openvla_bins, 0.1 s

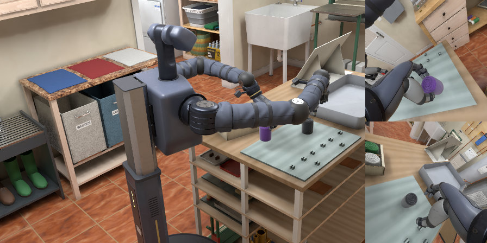R 609 -57 1811, 9 89 45, 32 -46 83, 67, tips 15 6 124, 24 88 125, 6 88 125, -10 40 66, -21 39 60. L 370 18 1754, 9 88 46, -77 -23 59, 46, tips 15 -15 124, 24 -77 125, 6 -76 125, -9 -40 61, -21 -39 55. Base. Camera 973, -9 -89 -45

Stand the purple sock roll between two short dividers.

124 125 134 128 128 128 179 128 128 128 128 128 128 128 128 128 128 128 128 128 128 128 122 115 136 128 125 126 84 128 128 128 128 128 128 128 128 128 128 128 127 128 128 128 128 128 128
